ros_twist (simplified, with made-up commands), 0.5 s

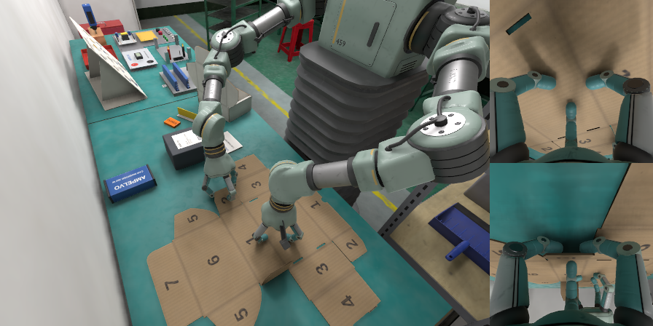R 564 46 11, 1 39 -92, -85 49 20, 30, tips 0 -23 132, 20 11 133, -20 12 132. L 509 223 1, 1 0 -100, 100 1 1, 48, tips 0 32 131, 29 -17 131, -27 -16 131. Base. Camera 782 460 655, -39 -57 -72, -84 54 3

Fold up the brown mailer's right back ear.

right_twist: {linear: {x: 0.003, y: 0.087, z: 0.070}, angular: {x: 0.03, y: 0.00, z: 0.00}}
right_gripper: {position: 0.030}
right_thumb: {thumb_x: 0.000, thumb_y: 0.000, thumb_z: 0.000}
right_index: {index_x: 0.000, index_y: 0.000, index_z: 0.000}
right_middle: {middle_x: 0.000, middle_y: 0.000, middle_z: 0.000}
left_twist: {linear: {x: 0.001, y: -0.001, z: -0.003}, angular: {x: 0.00, y: 0.00, z: 0.00}}
left_gripper: {position: 0.048}
left_thumb: {thumb_x: 0.000, thumb_y: 0.002, thumb_z: 0.002}
left_index: {index_x: -0.001, index_y: 0.002, index_z: 0.002}
left_middle: {middle_x: -0.003, middle_y: -0.002, middle_z: 0.003}
cmd_vel: {linear: {x: 0.000, y: 0.000}, angular: {z: 0.000}}
